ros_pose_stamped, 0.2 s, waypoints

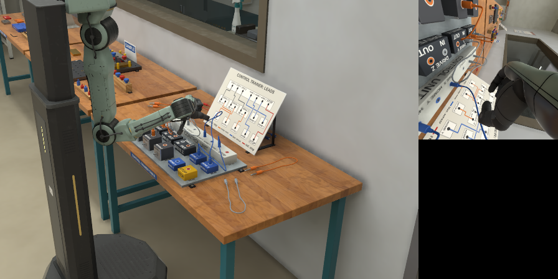R 492 -77 184, 87 7 -49, -3 100 9, 14, tips 22 33 129, 23 79 130, 8 52 90, -13 48 80. Base. Camera -587 -1844 1078, 48 76 -44, 85 -53 1
pose: {position: {x: 0.4920, y: -0.0772, z: 0.1836}, orientation: {x: 0.008, y: 0.862, z: 0.045, w: 0.504}}
gripper: {position: 0.0136}
thumb: {thumb_x: 0.0223, thumb_y: 0.0330, thumb_z: 0.1290}
index: {index_x: 0.0231, index_y: 0.0792, index_z: 0.1304}
middle: {middle_x: 0.0076, middle_y: 0.0522, middle_z: 0.0896}
ring: {ring_x: -0.0132, ring_y: 0.0480, ring_z: 0.0796}
base: {forward: 0.0000, left: 0.0000, turn_left: 0.000}

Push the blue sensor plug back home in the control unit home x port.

pose: {position: {x: 0.5014, y: -0.1123, z: 0.1805}, orientation: {x: 0.052, y: 0.890, z: 0.041, w: 0.451}}
gripper: {position: 0.0140}
thumb: {thumb_x: 0.0224, thumb_y: 0.0331, thumb_z: 0.1290}
index: {index_x: 0.0232, index_y: 0.0798, index_z: 0.1302}
middle: {middle_x: 0.0075, middle_y: 0.0523, middle_z: 0.0890}
ring: {ring_x: -0.0132, ring_y: 0.0483, ring_z: 0.0793}
